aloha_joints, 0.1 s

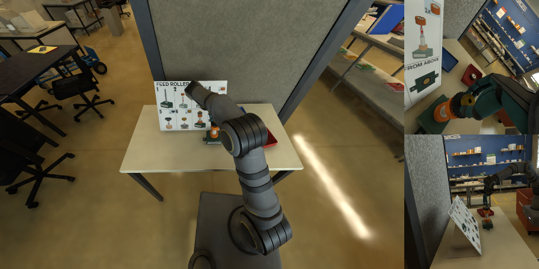R joints -30 36 0 73 -35 85 116, 514 144 999, 0 1 -100, 19 -98 -1, 22, tips 13 22 105, 20 55 105, 5 57 105. Torso joints 545. Base. Camera 15 167 1510, 61 6 -79, 10 -100 0
[-0.520, 0.631, 0.005, 1.273, -0.605, 1.491, 2.032, 0.27, 0.013, 0.022, 0.105, 0.020, 0.055, 0.105, 0.005, 0.057, 0.105, 0.545, 0.000, 0.000, 0.000]

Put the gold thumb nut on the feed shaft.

[-0.506, 0.503, 0.033, 1.476, -0.693, 1.271, 1.857, 0.30, 0.013, 0.021, 0.104, 0.020, 0.057, 0.105, 0.005, 0.059, 0.105, 0.545, 0.000, 0.000, 0.000]
